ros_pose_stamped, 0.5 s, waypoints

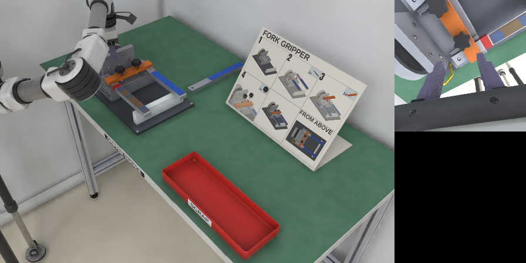R 646 120 164, 3 5 -100, -8 -100 -5, 50. Base. Camera 438 -1140 949, 28 68 -68, 92 -38 0
pose: {position: {x: 0.6456, y: 0.1200, z: 0.1640}, orientation: {x: -0.999, y: 0.038, z: -0.016, w: 0.024}}
gripper: {position: 0.0498}
base: {forward: 0.0000, left: 0.0000, turn_left: 0.000}

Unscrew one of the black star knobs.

pose: {position: {x: 0.6497, y: 0.1166, z: 0.1615}, orientation: {x: -0.994, y: 0.106, z: 0.002, w: 0.002}}
gripper: {position: 0.0493}
base: {forward: -0.0001, left: -0.0001, turn_left: 0.000}
